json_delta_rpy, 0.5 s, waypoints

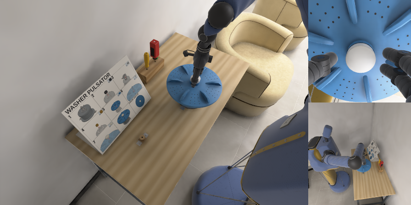R 572 -167 185, 0 1 -100, 31 -95 -1, 74, tips 0 -49 177, 15 48 178, -15 47 178. Base. Camera 334 503 940, 34 -45 -82, -80 -60 0

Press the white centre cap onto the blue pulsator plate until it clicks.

{"arm": {"position": {"x": -13.8, "y": 0.9, "z": 67.6}, "thumb": {"thumb_x": 0.0, "thumb_y": -0.4, "thumb_z": 0.0}, "index": {"index_x": 0.0, "index_y": 1.2, "index_z": 0.0}, "middle": {"middle_x": 0.0, "middle_y": 0.3, "middle_z": 0.0}}, "base": {"forward": 0.0, "left": 0.1, "turn_left": 0.0}}
